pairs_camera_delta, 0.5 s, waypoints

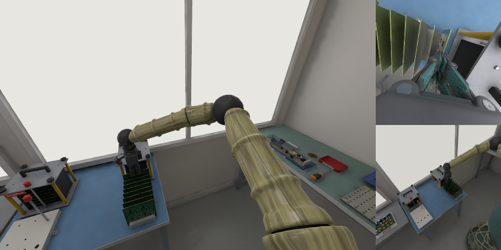R -293 265 784, 0 88 47, -35 -44 83, 1. Base. Camera 1614, 0 -88 -48

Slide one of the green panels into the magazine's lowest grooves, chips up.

position x=+32 y=-112 z=-33 rotation rx=-9.1 ry=+4.3 rz=+6.9 grip=-1 | base forward=+0 left=+0 turn_left=+0.0
